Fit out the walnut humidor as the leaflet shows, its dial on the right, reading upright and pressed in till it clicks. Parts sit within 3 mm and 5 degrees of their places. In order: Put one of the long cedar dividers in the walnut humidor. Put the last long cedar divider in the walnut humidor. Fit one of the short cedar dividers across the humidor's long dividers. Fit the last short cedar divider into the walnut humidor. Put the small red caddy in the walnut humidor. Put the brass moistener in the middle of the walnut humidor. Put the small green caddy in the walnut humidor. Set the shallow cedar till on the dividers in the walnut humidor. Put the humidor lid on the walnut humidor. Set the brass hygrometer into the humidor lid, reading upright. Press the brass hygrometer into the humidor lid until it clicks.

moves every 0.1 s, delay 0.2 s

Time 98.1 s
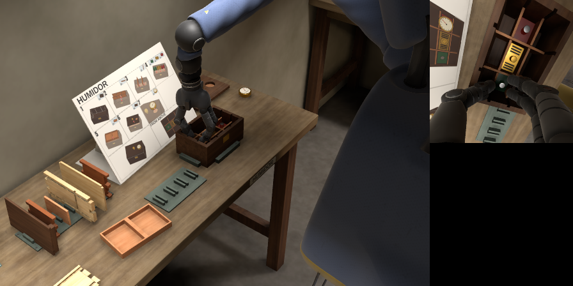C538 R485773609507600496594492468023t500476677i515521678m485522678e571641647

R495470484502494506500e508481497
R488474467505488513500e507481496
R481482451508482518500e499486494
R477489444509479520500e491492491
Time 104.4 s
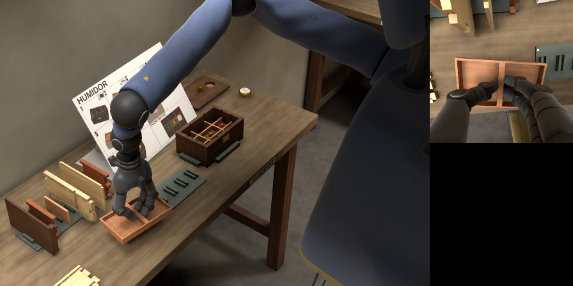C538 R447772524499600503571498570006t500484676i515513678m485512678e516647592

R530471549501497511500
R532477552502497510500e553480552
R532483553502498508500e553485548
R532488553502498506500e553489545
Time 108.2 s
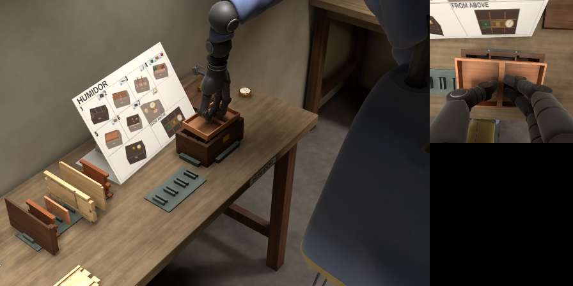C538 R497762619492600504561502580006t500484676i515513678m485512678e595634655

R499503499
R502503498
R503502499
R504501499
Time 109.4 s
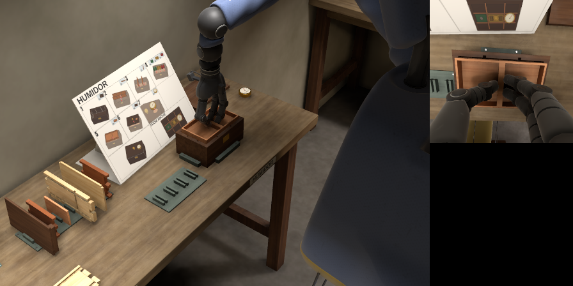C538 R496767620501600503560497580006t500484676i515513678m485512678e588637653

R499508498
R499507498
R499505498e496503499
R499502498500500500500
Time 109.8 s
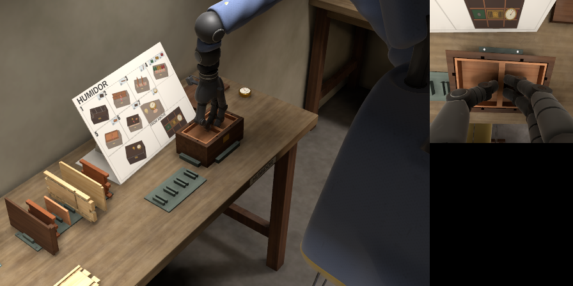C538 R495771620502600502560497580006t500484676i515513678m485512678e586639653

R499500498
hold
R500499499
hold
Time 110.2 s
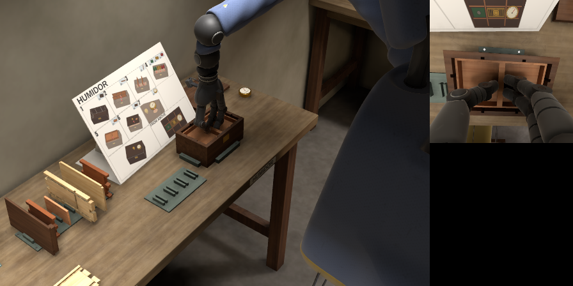C538 R495773620502600502560497580006t500484676i515513678m485513678e585639653

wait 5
Rt500515493i500487495m500488495
Rt500507497i500494498m500495498
Rt500499500i500501500m500501500
Rt500498500i500502500m500502500
Rt500497500i500503500m500503500
Rt500497500i500504500m500504500
Rt500490500i500511500m500510500
Rt500488500m500510500
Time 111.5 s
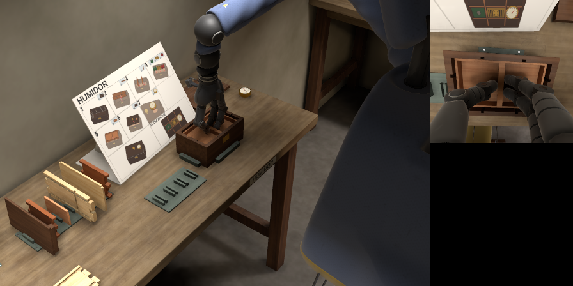C538 R495773620502600502560497580012t500481676i515515678m485515678e585639653

Rt500489500
Rt500492500
hold
hold
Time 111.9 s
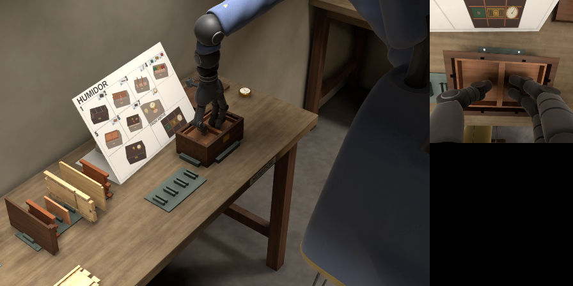C538 R495773620502600502560497580034t500469676i515525678m485525678e585639653

R500498498t500500501
R500495498t500501501
R500490499t500503501
R500480500t500506500
R500471501501500501500
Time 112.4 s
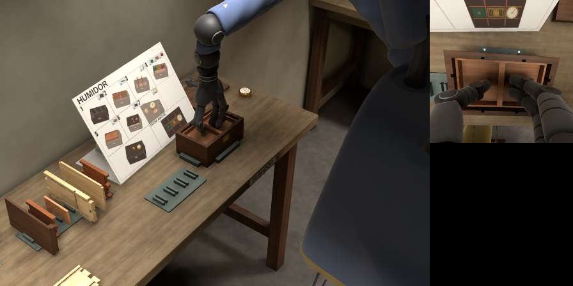C538 R495772620502600502560497580037t500467677i515526678m485526678e585639653

R498470515504502506500
R497476534509505514500
R496484551511507518500
R495490559511508519500e547506516
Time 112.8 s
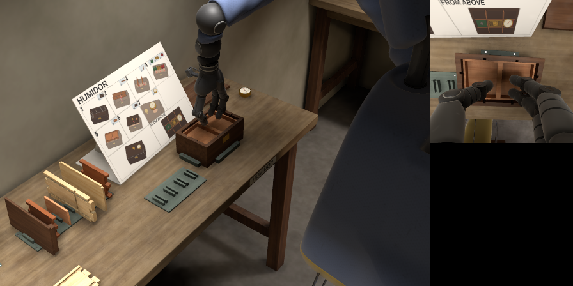C538 R495762623498600505561497579031t500472677i515526678m485526678e590634653

R493495563509508515500e537510513
R491497563507508511500e528512511
R490499563503508505500e514514508
R490500564499508500500e502513505
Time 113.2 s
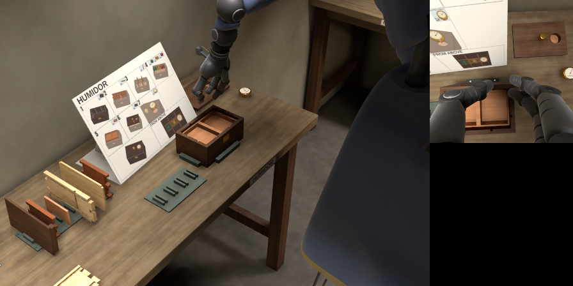C538 R492758647476595520569502572031t500472677i515526678m485526678e607634659

R491504562495507494500e485513501
R491506558491507490500e467512496
R491509551489507488500e453513492
R492509543489506487500
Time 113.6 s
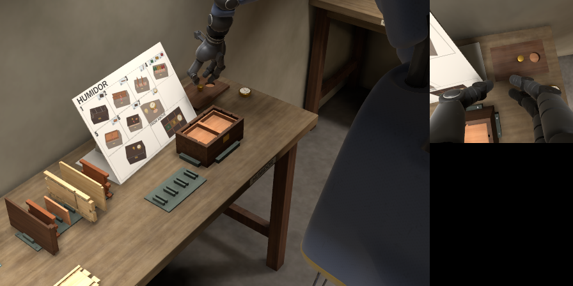C538 R488758674478595521577504564031t500472677i515526678m485526678e608639660

R494510535490504487500
R496515524493503491500
R497520512496502495500
R500519504
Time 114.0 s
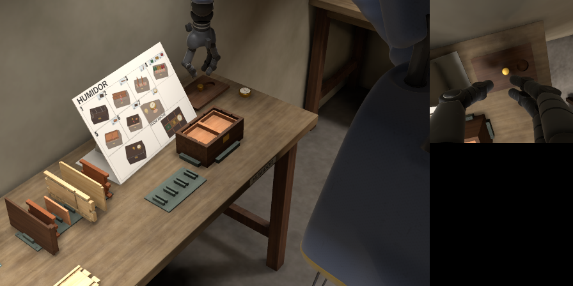C538 R485763693497600505582499557031t500472677i515526678m485526678e588644656

R501512500
R500507499
R500505498
hold
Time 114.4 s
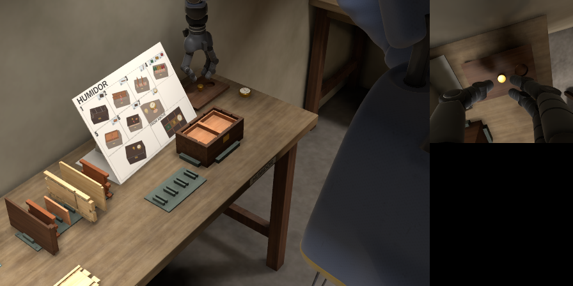C538 R485771697502600501583498556031t500472677i515526678m485526678e581650654

hold
hold
hold
hold
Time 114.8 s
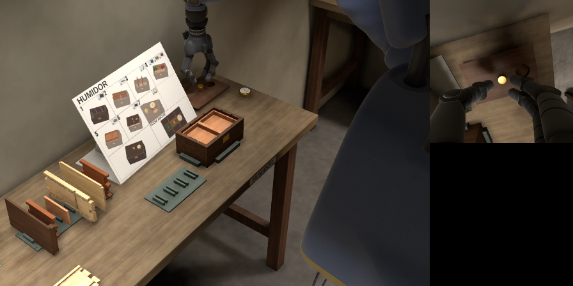C538 R485772697502600501583498556031t500472677i515526678m485526678e580651654

hold
R500503499
R500509499
R500517499500501499500
R500520499
R500518498
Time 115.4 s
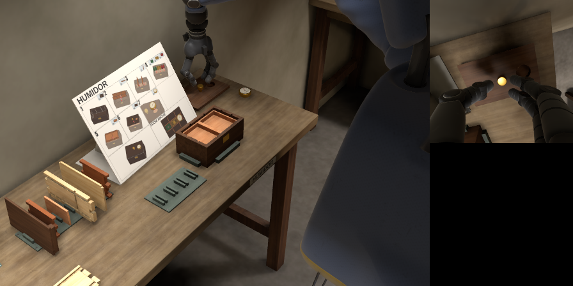C538 R485775697502600501583498556031t500472677i515526678m485526678e580652655

R501511498
R501503498
hold
hold
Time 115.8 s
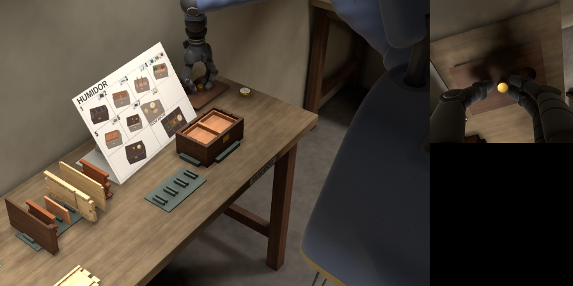C538 R485782697503600501583497555031t500472677i515526678m485526678e578657655

hold
Rt500505500i500495500m500495500
Rt500506500i500494500m500494500
Rt500506500i500494500m500494500
Rt500506500i500494500m500494500
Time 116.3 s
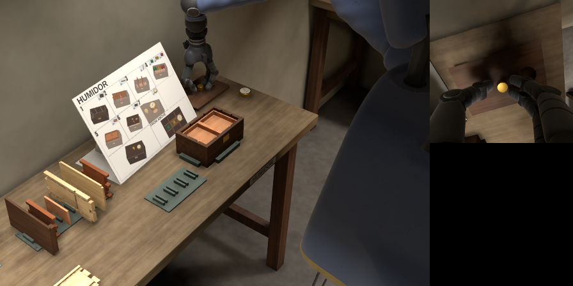C538 R485782697503600501583497555029t500474677i515525678m485525678e578657655

Rt500506500i500494500m500494500
Rt500501500i500494500m500494500
Ri500499499m500494499
Rt500508497i500494498m500495498
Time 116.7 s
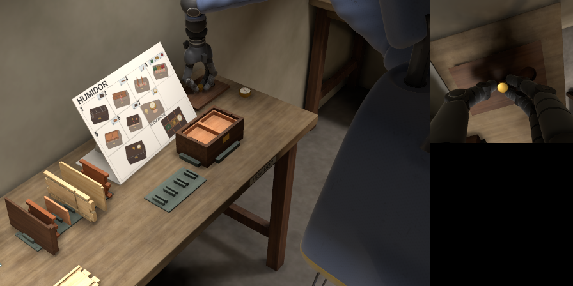C538 R485782697502600501583497555015t500480677i515518679m485518679e578657655

Rt500522491i500485494m500487494
Rt500527488i500481492m500483492
Rt500525488
R500493499i500480492
R500486499
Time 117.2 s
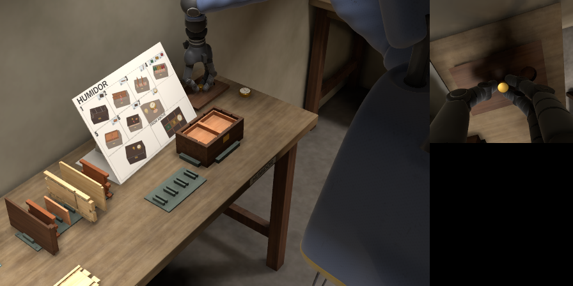C538 R485782697503600501583497555010t500483677i515516678m485514678e578657655

R500475498t500525488i500479491m500482492
R501464497t500528486i500476489m500480491
R502450496501500501500t500531484i500474488m500478490
R503441494t500532482i500473487m500477489
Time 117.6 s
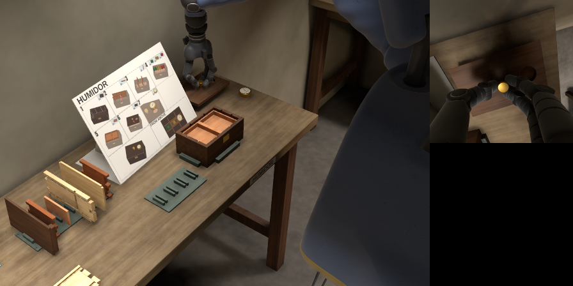C538 R485776697502600501583497555009t500483676i515516678m485514678e579655655

R505435491501500501500
R507434488501500501500i500472487
R511435483501500501500e520463494
R514437477502500502500
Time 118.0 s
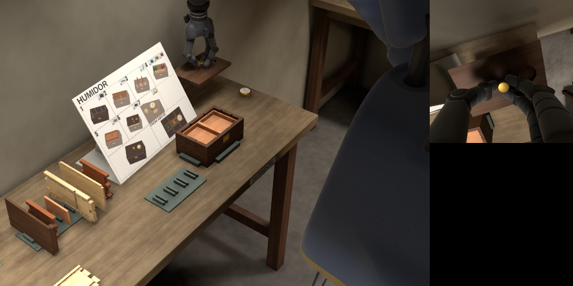C538 R486752694500600503583498555009t500484676i515517678m485514678e585641654

R518440471503500503500
R521443466503500504500
R525450461504500504500
R528456455504500505500
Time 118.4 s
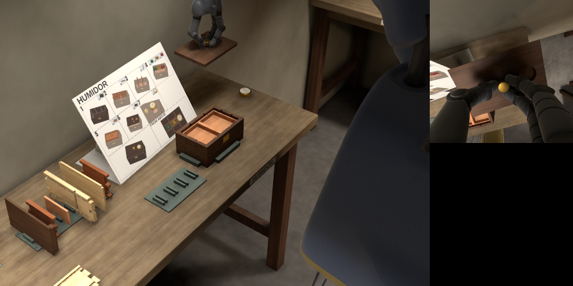C538 R493727685496600507583499555009t500484676i515516678m485514678e599625652

R529461451504500505500e548481498
R529464448504500505500e545483497
R527468445503500505500e539486496
R525472442502500504500e534489496
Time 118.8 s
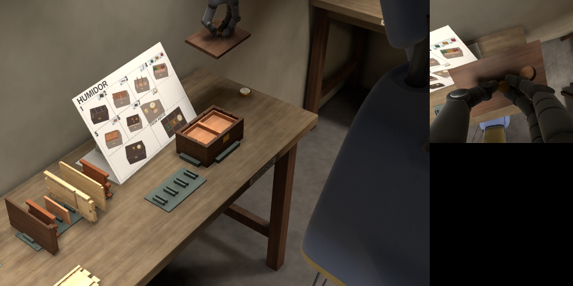C538 R504710667488598514583502555009t500484676i515516678m485514678e620615652

R522479439501500503500e525490495
R517487436499500502500e515489494
R508499435497500500500e501475484
R497512438495500498500e484475483
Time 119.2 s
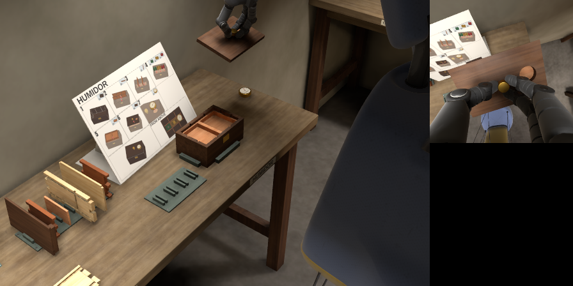C538 R514700643482597518583505556009t500484676i515516678m485514678e634608649

R481527449493500495500e462492492
R469540464492500493500e446511502
R465551478492501493500e441522507
R468556486493500494500e446529509
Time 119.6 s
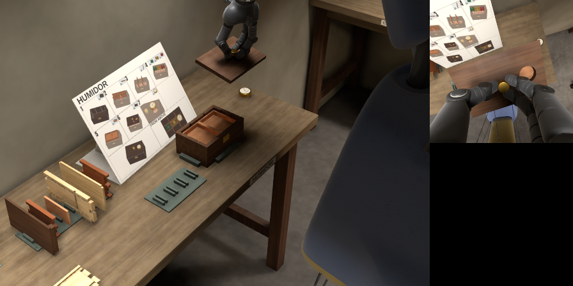C538 R511707620485598512583506555009t500484676i515516678m485514678e627600643

R478559491495500496500e458533511
R487560493496500498500e468536512
R495555495e478534513
R498549497e484531512
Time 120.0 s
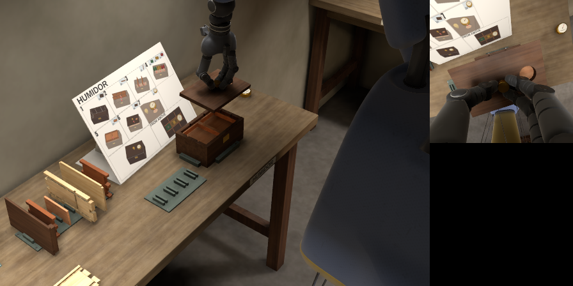C538 R500731615494600503584503554009t500484676i515516678m485514678e604610646

R500540499
R500532499
R501521499
R501513498t500531483i500471486
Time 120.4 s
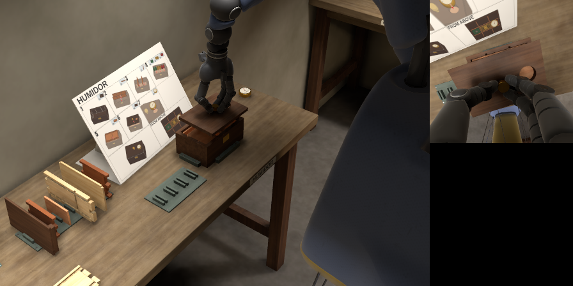C538 R498751615494600502584504554009t500484676i515516678m485514678e596621650

R500506498
R500503498
hold
R500499499
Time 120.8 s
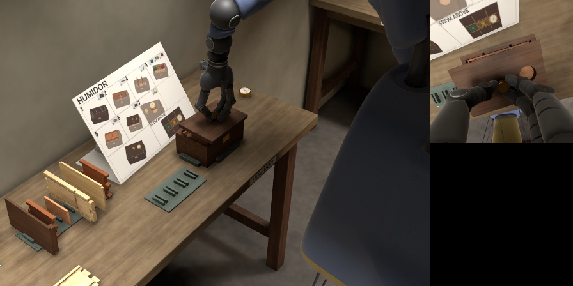C538 R499757615494600502584504554009t500484676i515516678m485514678e595626652

hold
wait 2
R498499500501500499500
R495500502502500498500
R493500504503500498500
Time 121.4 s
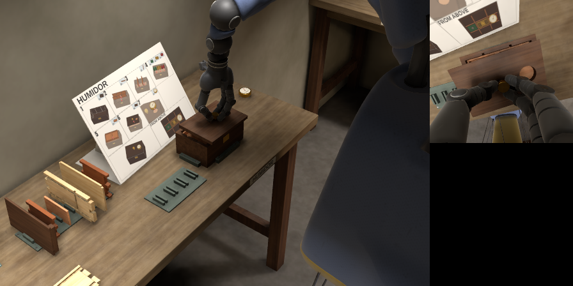C538 R499758615494600502584504554009t500484676i515516678m485514678e595627652

R492500505503500498500
R494500505503500498500
R495500503
R498501500
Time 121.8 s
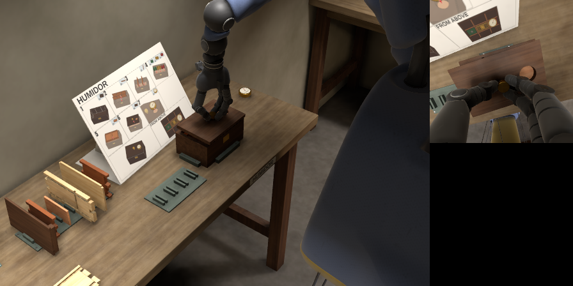C538 R496758617496600505584500554009t500484676i515516678m485514678e590626650

R500502499501500500500
R501502499
R502501499
R503500499
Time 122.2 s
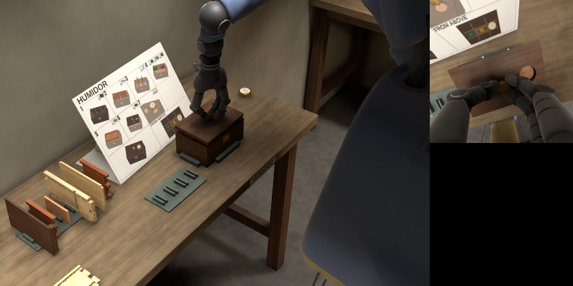C538 R495760618498600507584498554009t500484676i515516678m485514678e587627649

R504499499
R502500499500500498500
R500502499500500496500
R499503499500500495500
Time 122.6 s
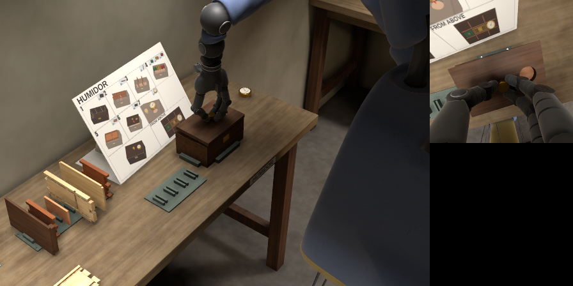C538 R496761618498600507584498554009t500484676i515516678m485513677e588627649

R499504498500500495500
R500503498500500496500
R500503498
R500503498500500499500e493502497
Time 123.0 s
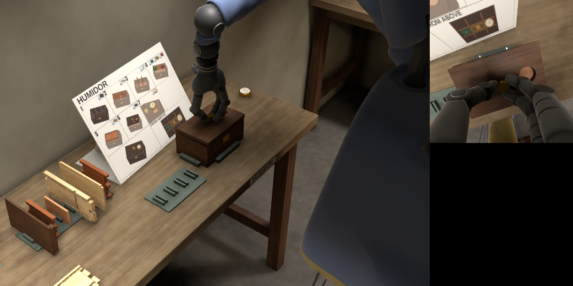C538 R495762619503600507584494554008t500484676i515517678m485513677e583627648

hold
R500502498
hold
Rt500530484i500470485m500478491
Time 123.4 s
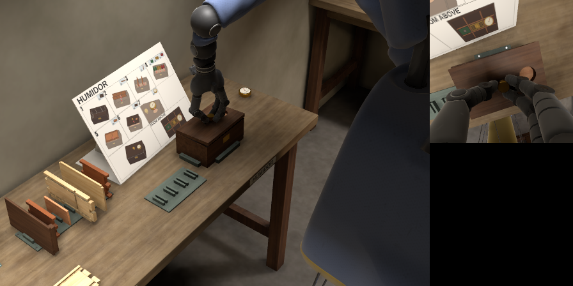C538 R495762619505600506584492554008t500484676i515517678m485513677e581627646

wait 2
R500500498
R499498499
hold
R499498499
R500499499
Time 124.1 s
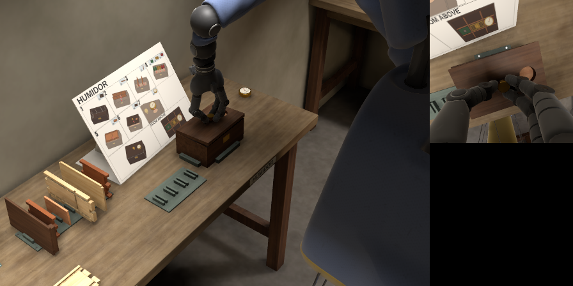C538 R495762619506600506584492554008t500484676i515517678m485513677e581627646

R500500499
R500501498
R501502497
hold
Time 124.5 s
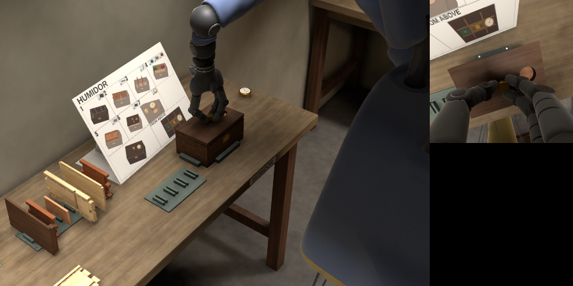C538 R494762619506600506584492554008t500484676i515517678m485513677e581627646

hold
R501500497
hold
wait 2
R500498499
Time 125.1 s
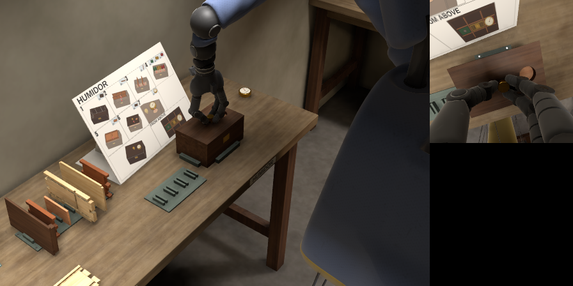C538 R495763619505600506584492554008t500484676i515517678m485513678e581627646

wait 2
R500498498
R500499498t500527486i500472486m500480491
Rt500513495i500487495m500491497
R501500498t500499500i500501500m500501500
Rt500498500i500502500m500502500
R501500498t500497500i500503500m500503500
Rt500497500i500503500m500504500
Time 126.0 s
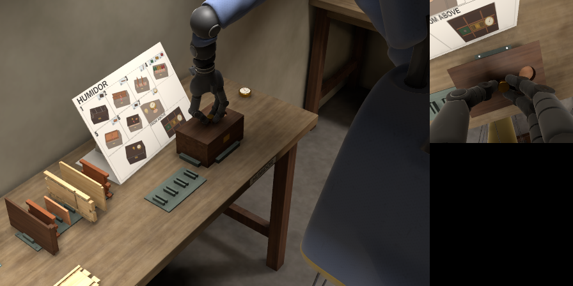C538 R495763619505600506584492554010t500483676i515518679m485514678e581627646

Rt500490500i500508499m500512500
Rt500479500i500517499m500520500
Rt500475500m500518500
R500500498t500477500i500510500
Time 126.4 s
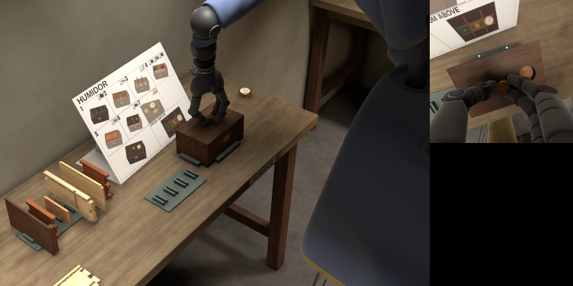C538 R495763619505600506584492554019t500479676i515523679m485519678e581627646

Rt500483500
hold
Rt500494501
Rt500497501
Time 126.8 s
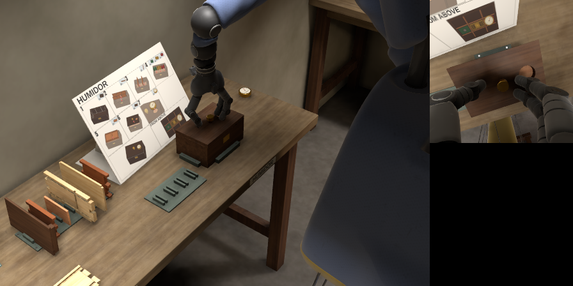C538 R495763618505600506584492554059t500455675i515537678m485537678e581627647

Rt500499501
Rt500501501
Rt500502502
Rt500503502
Rt500503501
Rt500504501
